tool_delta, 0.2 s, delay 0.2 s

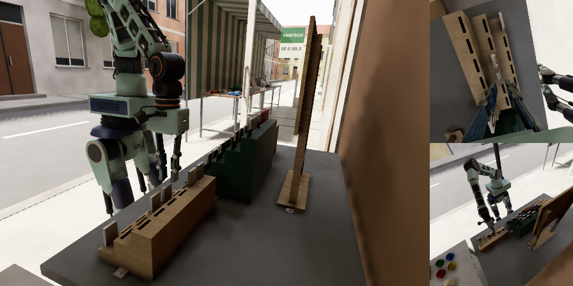R -116 275 612, 0 100 0, -92 0 40, 24. Base. Camera 422, 1 29 96, 100 -4 0

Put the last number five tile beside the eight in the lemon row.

R514498533501501500500 B500500500
